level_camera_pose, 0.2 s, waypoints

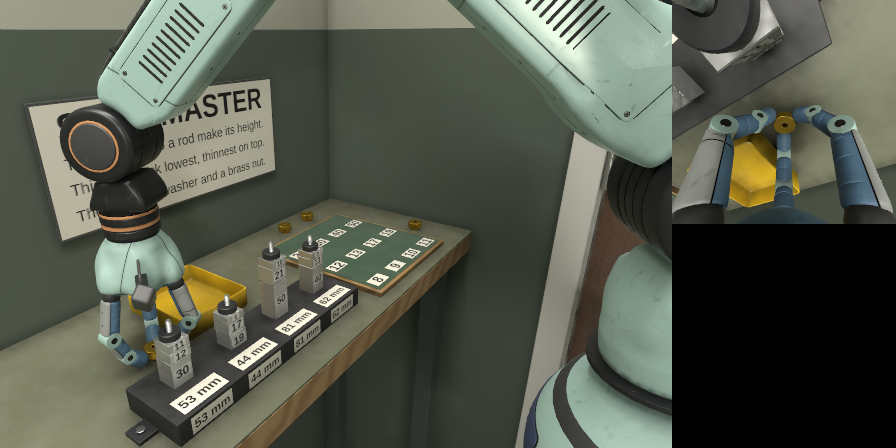R -221 348 462, 1 100 0, -100 1 10, 24, tips 0 -19 147, 17 10 147, -19 11 146. Base. Camera 354, 0 38 92, 100 1 0
R445587366501600500400501510024t500500500i500500500m500500500 B500500500

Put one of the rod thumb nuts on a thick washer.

R445587366501600500400501510020t500499500i499500500m504498500
